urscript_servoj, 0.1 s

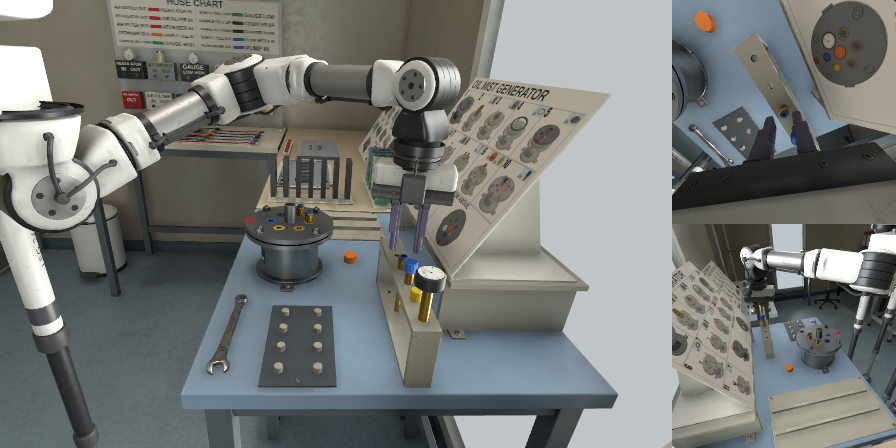R joints -38 111 85 97 69 92 58, 735 -117 988, 0 0 -100, 88 -47 0, 24. Torso joints 575. Camera 485 -579 1237, 26 88 -40, 96 -26 5
servoj([-0.6612, 1.9310, 1.4849, 1.6882, 1.2072, 1.6070, 1.0112])
rq_move(199)
set_torso([0.575])

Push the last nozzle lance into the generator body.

servoj([-0.6658, 1.9110, 1.5063, 1.7019, 1.2293, 1.5853, 1.0111])
